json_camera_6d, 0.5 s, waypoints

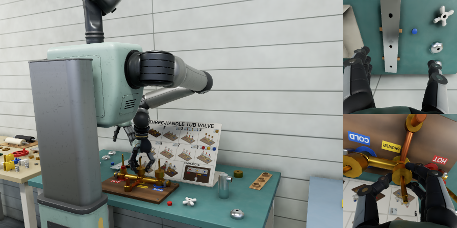R -139 257 1317, -2 99 17, -99 -4 14, 37, tips 0 -23 143, 23 20 146, 0 31 147, -23 14 144. L -270 153 1618, 4 98 18, -85 -6 52, 126, tips 0 76 145, 23 -73 146, 0 -74 147, -23 -75 147. Base. Camera 545, -4 -99 -17
{"right": {"position": [-0.139, 0.257, 1.317], "rotation": [-0.141, 0.165, -0.976, -0.990, -0.039, 0.136], "gripper": 0.037, "thumb": [0.000, -0.023, 0.143], "index": [0.023, 0.020, 0.146], "middle": [0.000, 0.031, 0.147], "ring": [-0.023, 0.014, 0.144]}, "left": {"position": [-0.270, 0.153, 1.618], "rotation": [-0.526, 0.170, -0.834, -0.850, -0.059, 0.524], "gripper": 0.126, "thumb": [0.000, 0.076, 0.145], "index": [0.023, -0.073, 0.146], "middle": [0.000, -0.074, 0.147], "ring": [-0.023, -0.075, 0.147]}, "base": [0.000, 0.000, 0.000]}

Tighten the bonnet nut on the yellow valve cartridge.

{"right": {"position": [-0.138, 0.256, 1.315], "rotation": [-0.680, 0.149, -0.718, -0.733, -0.136, 0.667], "gripper": 0.022, "thumb": [0.000, 0.010, 0.127], "index": [0.023, 0.010, 0.142], "middle": [0.000, 0.000, 0.137], "ring": [-0.023, -0.001, 0.136]}, "left": {"position": [-0.271, 0.153, 1.617], "rotation": [-0.526, 0.170, -0.834, -0.850, -0.060, 0.524], "gripper": 0.126, "thumb": [0.000, 0.075, 0.145], "index": [0.023, -0.074, 0.146], "middle": [0.000, -0.074, 0.147], "ring": [-0.023, -0.074, 0.147]}, "base": [0.000, 0.000, 0.000]}
